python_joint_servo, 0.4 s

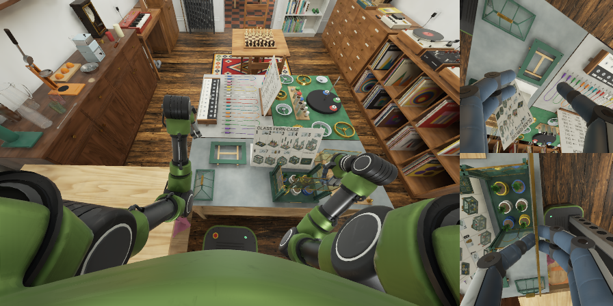R joints 38 -3 140 23 -106 153, 360 -394 358, -6 0 -100, -100 -2 6, 0, tips 0 -7 145, 12 7 146, -12 6 146. L joints -5 17 127 -14 -101 -155, 551 188 427, 13 -12 -98, 90 42 6, 55, tips 0 36 145, 12 -36 147, -12 -36 146. Torso joints 816. Base. Camera 101 3 986, 51 3 -86, 5 -100 0
right.servo_j([0.667, -0.048, 2.438, 0.403, -1.846, 2.679])
right.gripper.move(0.000)
right.move_thumb(0.000, -0.007, 0.145)
right.move_index(0.012, 0.007, 0.146)
right.move_middle(-0.012, 0.006, 0.146)
left.servo_j([-0.093, 0.293, 2.216, -0.250, -1.756, -2.697])
left.gripper.move(0.055)
left.move_thumb(0.000, 0.036, 0.145)
left.move_index(0.012, -0.036, 0.147)
left.move_middle(-0.012, -0.036, 0.146)
torso.move(0.816)
base.move(0.000, 0.000, 0.000)

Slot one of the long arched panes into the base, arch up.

right.servo_j([0.658, -0.063, 2.416, 0.385, -1.828, 2.666])
right.move_thumb(0.000, 0.011, 0.135)
right.move_index(0.012, -0.009, 0.137)
right.move_middle(-0.012, -0.013, 0.136)
left.servo_j([-0.093, 0.292, 2.217, -0.249, -1.756, -2.697])
left.move_thumb(0.000, 0.037, 0.145)
